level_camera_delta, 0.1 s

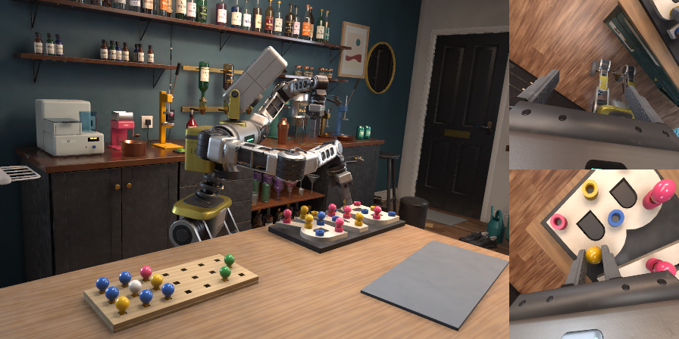R 366 406 1509, 37 92 8, 21 0 -98, 25. L 265 190 1772, 0 100 0, -31 0 -95, 110. Base. Camera 473, 1 20 98, 100 -6 0

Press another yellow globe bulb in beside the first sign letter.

R500500500500500500491 L501500500
